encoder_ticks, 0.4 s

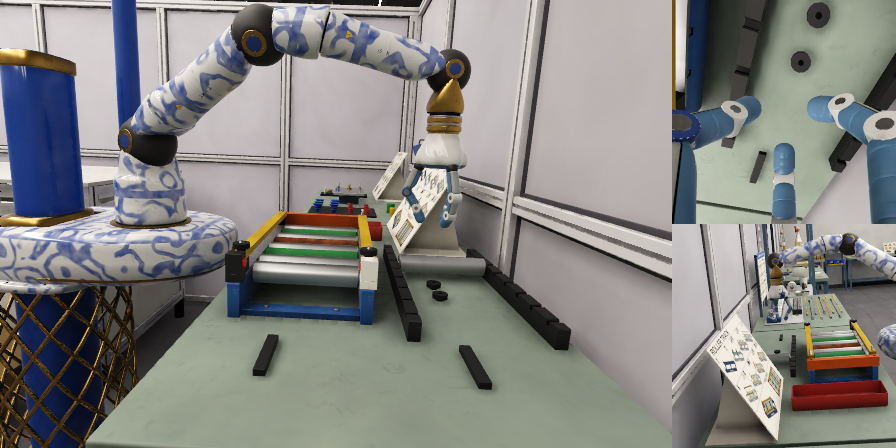R joints 28 52 38 60 -29 76 17, 644 -102 167, 1 0 -100, 98 -21 1, 40, tips 0 -28 147, 24 14 147, -24 14 147. Torso joints 578. Base. Camera 486 -837 286, -3 98 -19, 100 4 4
2367,2638,2477,2736,1713,2909,2241,40,0,-28,147,24,14,147,-24,14,147,578,0,0,2048

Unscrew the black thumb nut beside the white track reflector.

2372,2558,2383,2845,1802,2845,2633,40,0,-28,147,24,14,147,-24,14,147,578,0,0,2048
